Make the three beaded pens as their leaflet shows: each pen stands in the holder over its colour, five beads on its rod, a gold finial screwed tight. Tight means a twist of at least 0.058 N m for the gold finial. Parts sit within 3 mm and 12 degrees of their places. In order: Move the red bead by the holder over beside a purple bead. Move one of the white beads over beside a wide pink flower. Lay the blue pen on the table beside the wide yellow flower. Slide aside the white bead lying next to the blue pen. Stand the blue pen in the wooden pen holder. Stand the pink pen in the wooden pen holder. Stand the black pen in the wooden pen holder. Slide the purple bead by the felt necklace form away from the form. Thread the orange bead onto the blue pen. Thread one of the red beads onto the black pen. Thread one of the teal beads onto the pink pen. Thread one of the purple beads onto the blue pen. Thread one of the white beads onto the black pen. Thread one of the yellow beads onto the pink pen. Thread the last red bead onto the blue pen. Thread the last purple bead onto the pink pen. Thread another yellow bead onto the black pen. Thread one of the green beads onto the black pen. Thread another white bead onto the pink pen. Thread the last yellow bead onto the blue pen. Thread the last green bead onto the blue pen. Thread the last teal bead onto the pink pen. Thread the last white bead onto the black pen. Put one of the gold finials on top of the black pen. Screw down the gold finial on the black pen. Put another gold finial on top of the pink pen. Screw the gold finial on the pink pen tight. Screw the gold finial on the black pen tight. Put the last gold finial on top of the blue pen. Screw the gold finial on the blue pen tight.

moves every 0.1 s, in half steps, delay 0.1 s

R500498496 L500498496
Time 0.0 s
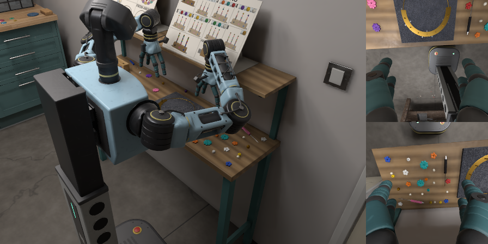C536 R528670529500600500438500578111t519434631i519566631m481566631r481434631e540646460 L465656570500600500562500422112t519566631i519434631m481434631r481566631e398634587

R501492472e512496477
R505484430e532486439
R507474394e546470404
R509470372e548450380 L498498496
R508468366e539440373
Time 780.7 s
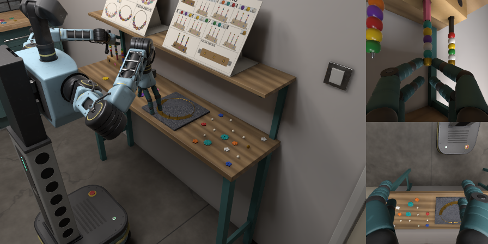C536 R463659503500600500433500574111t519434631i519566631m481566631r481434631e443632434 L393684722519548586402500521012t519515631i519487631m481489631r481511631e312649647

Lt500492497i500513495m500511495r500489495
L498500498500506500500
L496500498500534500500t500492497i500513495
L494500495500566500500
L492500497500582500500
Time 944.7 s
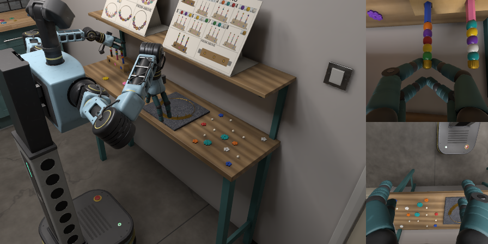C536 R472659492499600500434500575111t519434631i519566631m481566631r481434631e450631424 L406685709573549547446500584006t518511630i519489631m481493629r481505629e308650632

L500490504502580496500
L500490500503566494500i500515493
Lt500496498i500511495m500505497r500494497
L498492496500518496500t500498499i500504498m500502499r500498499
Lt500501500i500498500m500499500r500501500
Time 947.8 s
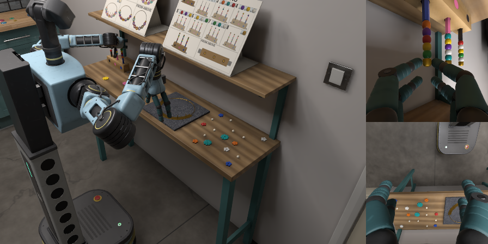C536 R472659492500600500434500575111t519434631i519566631m481566631r481434631e450632424 L404684709509547588401500511013t518514631i519485631m481485631r481514631e325655638

Lt501500500i500501500m500505500
Lt500497498i500506497m500504498r500497498
Lt500494497i500511495m500507496r500493496
Lt500491496i500514494m500509495r500490495
L498500498500512500500
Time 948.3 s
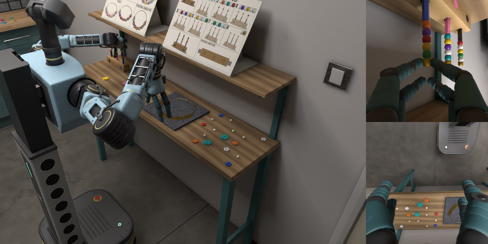C536 R472659492500600500434500575111t519434631i519566631m481566631r481434631e451632424 L404684709509547588401500510009t519512631i519487631m481493628r481506628e326655638

L498500498500540500500
L498500496500568500500
L496500498498586500500
L496500498498590500500
L498500500500584500500
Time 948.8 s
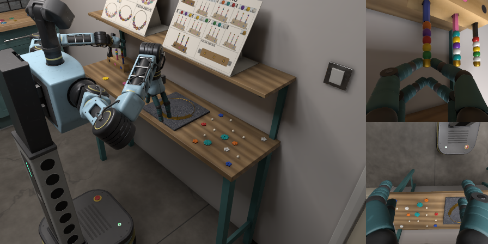C536 R472659492500600500434500575111t519434631i519566631m481566631r481434631e450632424 L405684709544548576414499550008t519511630i519487631m481493628r481506628e312652634

L498500500500576498500
L498498502500570498500
L495496506500564496500
L495494508502560496500
L497494506502564496500
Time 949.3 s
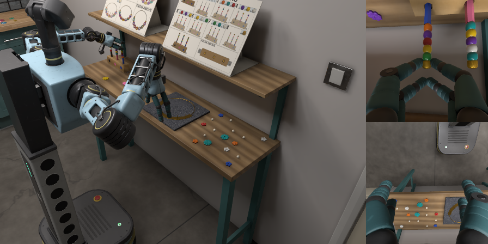C536 R472659492500600500434500575111t519434631i519566631m481566631r481434631e451632424 L405685708574549546448500585008t519511630i519487631m481493628r481506628e308650632

L501494506502574496500
L504494502501578494500
L504492498501558494500
L502494496503532494500t500495499i500509497m500504499r500496499
Lt500499500i500502500m500501500r500499500
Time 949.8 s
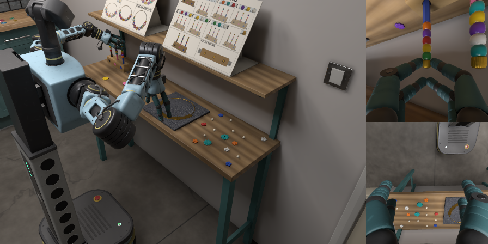C536 R472659492500600500434500575111t519434631i519566631m481566631r481434631e451632424 L406684709587548511487501599008t519511630i519487631m481493628r481506628e318654636

L498494496t500502500i500499500m500498500r500502500
L498496496500500500500t500504500i500497500m500496500r500504500
L498498498t500507499i500494499m500493500r500508500
Lt500507500i500493499m500491501r500510501
Li500495500m500491502r500509502
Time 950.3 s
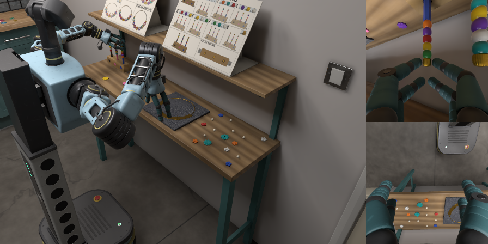C536 R472659492500600500434500575111t519434631i519566631m481566631r481434631e451632424 L406684708588547509489500599021t519518630i519482631m481487629r481513629e320655637

Lr500507502
Lm500496502
Lm500497501r500503501
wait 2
L496498498500468502500
L492500495500434502500
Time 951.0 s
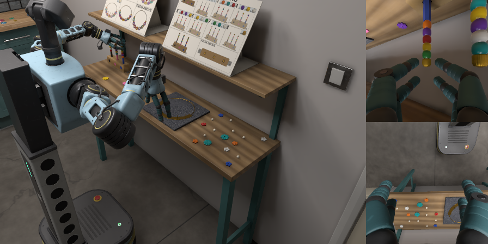C536 R472659492500600500434500575111t519434631i519566631m481566631r481434631e451632424 L406684709588547509489500599026t519521631i519479631m481480631r481520631e320655637

L493498489500418500500
L495494485502424496500
L504492484502436496500
L507492489502442496500
L507496493500432498500
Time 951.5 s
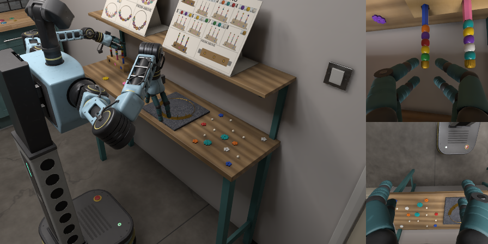C536 R472659492500600500434500575111t519434631i519566631m481566631r481434631e451632424 L404685708573549548445500584026t519521631i519479631m481479631r481520631e308650631

L504494496502416498500e532506517
L504490502504400496500
L505484507508388497500
L505486507506398497500t500496500i500505500m500505500r500495500
L502490502504430496500
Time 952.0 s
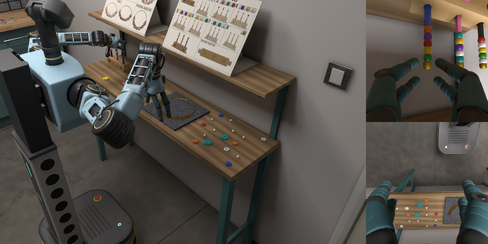C536 R472659492500600500434500575111t519434631i519566631m481566631r481434631e451631424 L405685709535549580408500540026t519521631i519479631m481479631r481520631e316652635

Lt500496500i500505500r500495500
Lt500496500i500505500m500505500r500495500
Lt500496500i500505500m500505500r500495500
L498500500500498502500t500496500i500505500m500505500r500495500
Lt500496500i500504500m500504500
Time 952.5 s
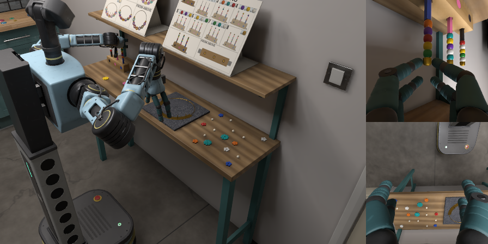C536 R472659492500600500434500575111t519434631i519566631m481566631r481434631e450631424 L405683709510547588401501511013t519515631i519486631m481486631r481513631e326655638

Lt500498499i500505498m500503498r500497498
Lt500495498i500510496m500507497r500493497
Lt500493497i500514494m500510495r500489495
L496500498500514500500i500513494r500491496
L496500498500542500500t500491497i500513494m500508497r500492497
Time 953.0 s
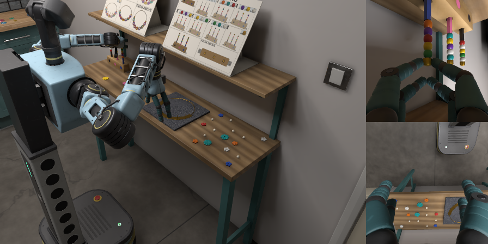C536 R472659492500600500434500575111t519434631i519566631m481566631r481434631e450631424 L405684709510547588401500511009t519513631i519488631m481493629r481506629e326655638

L494500497500570500500m500507497
L492502497500588500500i500512495
L492500497500590500500
L494500499498584498500
L496500500498576498500
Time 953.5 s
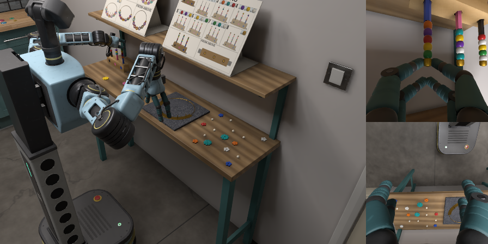C536 R472659492500600500434500575111t519434631i519566631m481566631r481434631e450631424 L405684709545548575414499552008t519513631i519489631m481493629r481505629e312651634

L496500504500568496500
L493496505502562496500
L495494508502560496500
L497494506502564496500
L501494506502576496500
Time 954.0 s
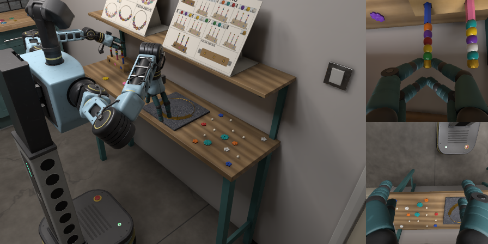C536 R472659492500600500434500575111t519434631i519566631m481566631r481434631e451631424 L405684709576549542452500588008t519512631i519488631m481493629r481505629e310650633

L504492502503576494500
L504492498503556494500
Lt500495498i500508497m500504498r500496498
Lt500499500i500501500m500501500r500499500
L499494494500504498500t500502500i500498500m500498500r500502500
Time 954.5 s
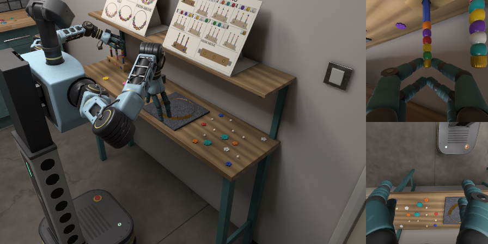C536 R472659492500600500434500575111t519434631i519566631m481566631r481434631e450631424 L406684709588547510489500599009t519513631i519488631m481493629r481506629e320654637

Lt500504500i500497500m500496500r500504500
Lt500508499i500493499m500491500r500511500
L500500500t500508500i500493499m500490501r500511501
Lt500504501i500495500m500491502r500510502
Lr500506501
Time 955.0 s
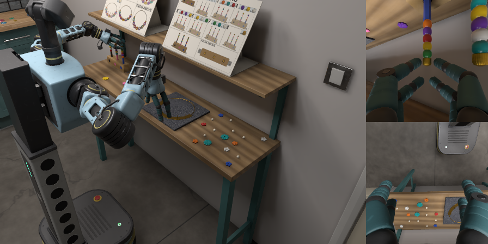C536 R472659492500600500434500575111t519434631i519566631m481566631r481434631e450631424 L406684709588547509490500599024t519521631i519481631m481484630r481516630e320654637

Lt500499500m500496501
hold
Lr500501500
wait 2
L496500496500468502500
L493502493500434504500
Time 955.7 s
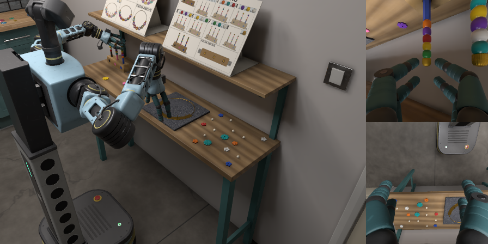C536 R472659492500600500434500575111t519434631i519566631m481566631r481434631e450631424 L406684709588547509489500599025t519520631i519479631m481479631r481520631e321654637

L491500489500418502500
L493496485502424498500
L501492486503436494500
L507492489501442494500
L507496493500434496500
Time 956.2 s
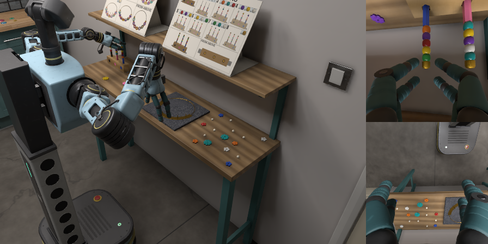C536 R472659492500600500434500575111t519434631i519566631m481566631r481434631e450631424 L405685708571549550442500582025t519520631i519479631m481479631r481520631e308649632

L504494496502418498500
L504490500504400498500e563514531
L505486507506388497500e602526541
L505484507506396497500t500496500i500505500m500505500r500496500e617536538
L502490502506426499500
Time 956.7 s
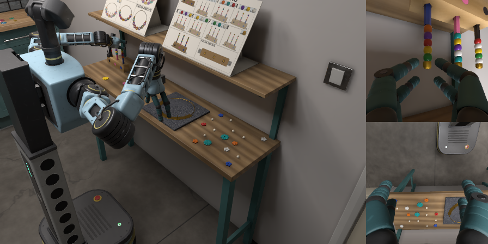C536 R472659492500600500434500575111t519434631i519566631m481566631r481434631e451631424 L405684709524548584404500528024t519520631i519480631m481480631r481520631e320653637

Lt500496500i500505500r500496500
Lt500496500i500505500m500505500r500496500
L494500499500494500500t500496500i500505500m500505500r500496500
Lt500496500i500505500r500496500
Lt499500500i500501500m500504500r500496500
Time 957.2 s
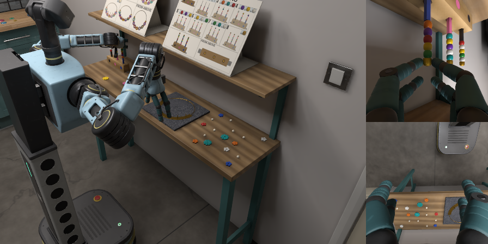C536 R472659492500600500434500575111t519434631i519566631m481566631r481434631e450631424 L405684709509547588401500511012t519514631i519487632m481487631r481514631e327655638

Lt500499500i500503499m500501500r500499500
Lt500496498i500508497m500505498r500496498
L498498498t500492497i500512495m500509496r500491496
L498498498500512500500t500491496i500514494m500511495r500490495
L496500498500540500500t500492497
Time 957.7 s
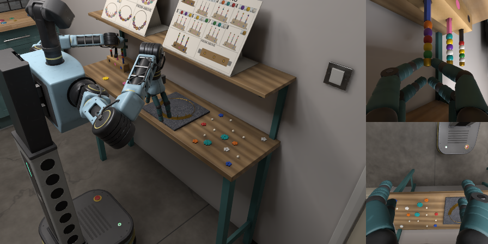C536 R472659492500600500434500575111t519434631i519566631m481566631r481434631e450631424 L405684709510547588401500512009t519513630i519488631m481494629r481507628e326655638

L494500497500568500500t500492497
L492500497498586500500
L494500497498590500500r500494498
L494500497500584500500
L496500500500576498500
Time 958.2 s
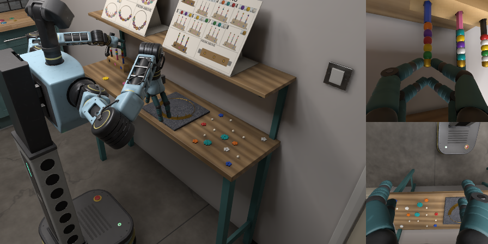C536 R472659492500600500434500575111t519434631i519566631m481566631r481434631e450631424 L405684708552549570420500560005t518511630i519490630m481494628r481507628e310651633

L496496502500570496500
L495492506502564496500t500498500i500502500m500502500r500498500
L495492508502560496500
L499492506502564496500
L503492506500574496500t500498500i500503499m500504499r500497499
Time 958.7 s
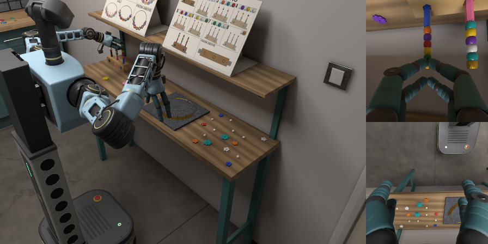C536 R472659492500600500434500575111t519434631i519566631m481566631r481434631e450631424 L405685709577550539455500589000t519508629i519494629m481494629r481507629e309650632

L506490503503578494500
L506490501503558492500i499504499r500496499
L506492497r500497499
Lt500503501i500499500m500498500r500502500
L505494494500504498500t500510501i500491501m500490501r500509501
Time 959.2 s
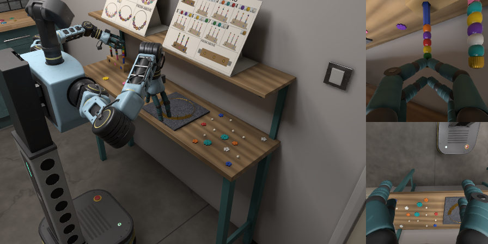C536 R472659492500600500434500575111t519434631i519566631m481566631r481434631e450631424 L405684709587548510488500599000t519507629i519493630m481494630r481507630e319654636

Lt500513501i500486501m500486501r500513501
Lt500512501i500486501
Lm500492501r500507501
Lt500502500i500496500
L498498498i500499500
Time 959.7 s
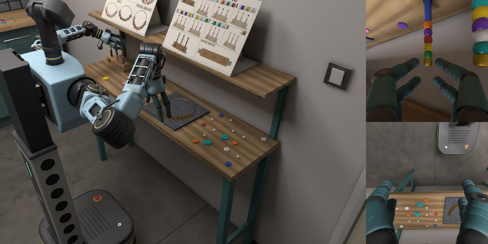C536 R472659492500600500434500575111t519434631i519566631m481566631r481434631e450631424 L406684708588547509489501599027t519521631i519479631m481480631r481520631e320654637

hold
hold
L500500498500468502500
L498502498502436502500
L497500494502420500500
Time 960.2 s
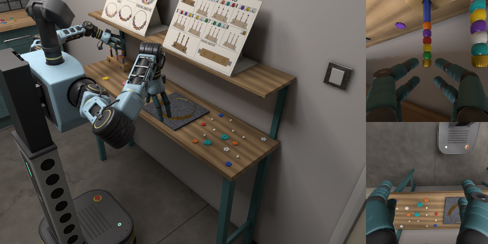C536 R472659492500600500434500575111t519434631i519566631m481566631r481434631e450631424 L406684709586548517481501598027t519521631i519479631m481479631r481521631e319654636

L499494488502424496500
L503490486503434494500
L507492489502440496500
L507494493500432498500
L506494497502418498500
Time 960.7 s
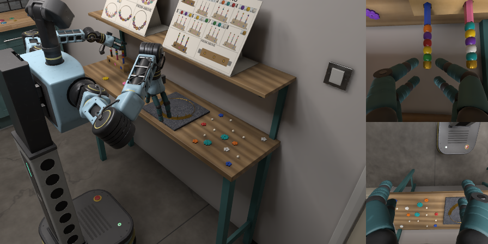C536 R472659492500600500434500575111t519434631i519566631m481566631r481434631e451631424 L406685708564550559432500573027t519521631i519479631m481479631r481521631e308650632

L506490503504400496500e567514531
L505486507506388497500e608522541
L505484507506398497500t500496500i500505500m500506500r500495500e615530536
L502488502506430499500
Lt500496500r500495500
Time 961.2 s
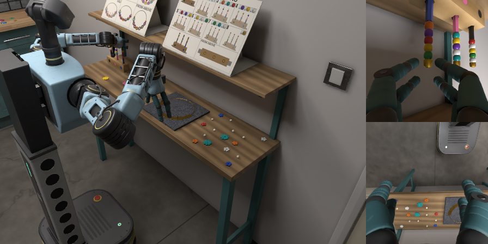C536 R472659492500600500434500575111t519434631i519566631m481566631r481434631e451632424 L406684710519548586402500521023t519519631i519481631m481481631r481519631e322653637

L494500497t500496500i500505500m500506500r500495500
Lt500496500i500505500m500506500r500495500
Lt500496500r500495500
Lt500496500i500505500r500496500
Lt499500500i500501499m500502499r500498499
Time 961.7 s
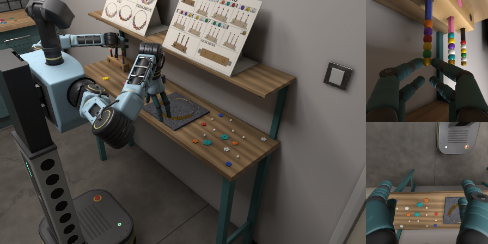C536 R472659492500600500434500575111t519434631i519566631m481566631r481434631e450631424 L406684710510547588401500511011t519513631i519487631m481489631r481511631e328655638

Lt500497498i500506497m500506497r500495497
Lt500494497i500511495m500511495r500490495
L496500498500514500500t500492497i500513495m500512495r500489495
L494500497500542500500m500509496
L492500495498570500500i500511496
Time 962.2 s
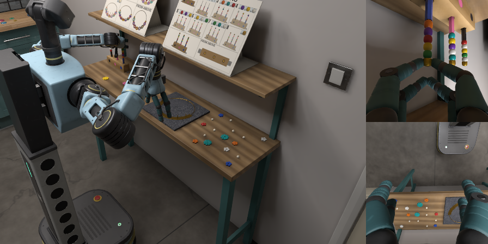C536 R472659492500600500434500575111t519434631i519566631m481566631r481434631e450631424 L406684710513547587401500515009t519513630i519488630m481495629r481507629e327655638

L490500495498588500500
L488500497498590500500
L490500497500582498500
L492500499500574498500
L492498503500566496500
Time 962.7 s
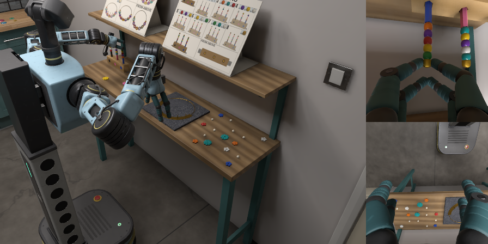C536 R472659492500600500434500575111t519434631i519566631m481566631r481434631e450631424 L406684708557549566424500566008t518512630i519488631m481495629r481507629e310651633

L491494505502562496500
L493492507502560496500i500512495
L497492506502564496500
L502492504500576496500
L504492502503578494500
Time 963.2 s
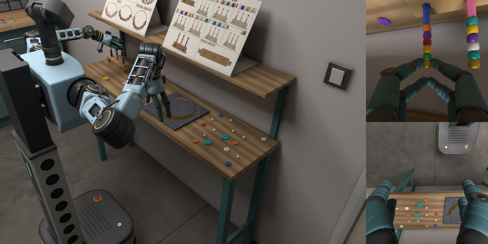C536 R472659492500600500434500575111t519434631i519566631m481566631r481434631e451631424 L405685709582549530465500594008t518512630i519488631m481495629r481507629e312651634

L504492498503558494500
L502492496t500496499i499508497m500505498r500495498
Lt500499500i500502500m500501500r500499500
Lt500501500i500498500m500498500r500502500
Lt500503500i500496500m500496500r500504500
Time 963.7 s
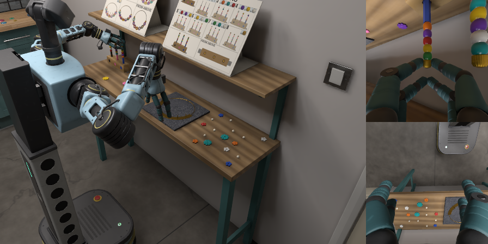C536 R472659492500600500434500575111t519434631i519566631m481566631r481434631e450631424 L406684709588547509490500599010t518513631i519487631m481494630r481507629e320654637

L500498498500500500500t500507499i500494499m500491500r500508500
Lt500508500i500493500m500489501r500510501
Lt500504500i500495500m500490501r500509501
Lm500493501r500506501
Lt500500501r500504501
